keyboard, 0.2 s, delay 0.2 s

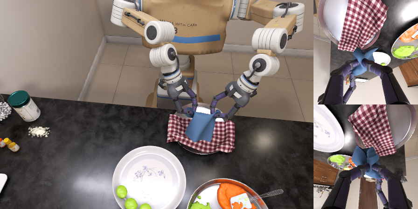R 119 678 456, 42 83 -36, 66 -1 75, 0, tips 0 3 143, 0 20 146. L 212 677 442, -44 88 -19, 39 0 -92, 0, tips 0 -3 143, 0 -19 145. Camera 867, 0 81 59, 100 0 0

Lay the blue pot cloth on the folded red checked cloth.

R> d1 x1 L> d1 x1
